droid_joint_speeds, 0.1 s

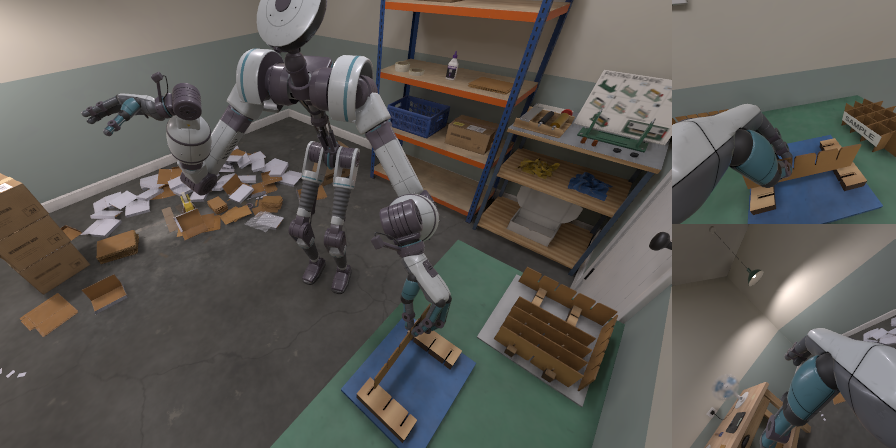R joints 62 27 -11 142 137 115 -77, 611 -407 442, 92 -33 -22, -33 -94 7, 119, tips 21 -14 152, 30 130 154, 6 130 155. L joints 46 38 8 108 8 -92 75, 742 584 139, 44 -8 -90, -29 -95 -6, 0, tips 22 -48 153, 30 -66 154, 5 -67 154. Torso joints 434. Base. Camera 1141 563 793, -68 -29 -67, -37 93 -3

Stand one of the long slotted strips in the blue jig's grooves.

[0.00, 0.00, 0.00, -0.01, 0.00, 0.00, 0.00, 0.00, 0.000, 0.000, 0.000, 0.000, 0.000, 0.000, 0.000, 0.000, 0.000, -0.01, -0.01, -0.01, -0.02, -0.01, 0.03, 0.00, 1.00, 0.000, 0.000, 0.000, 0.000, 0.000, 0.000, 0.000, 0.000, 0.000, -0.001, 0.000, 0.000, 0.00]
